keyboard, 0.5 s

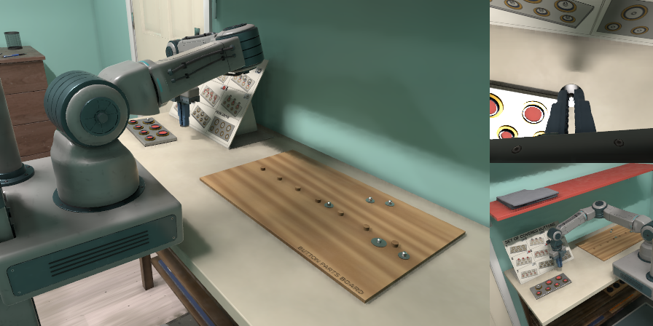R -192 421 1211, 0 100 0, 75 0 -66, 7. Base. Camera 484, 1 43 90, 100 -2 0

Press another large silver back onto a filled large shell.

> a91 f4 w55 q20 x6
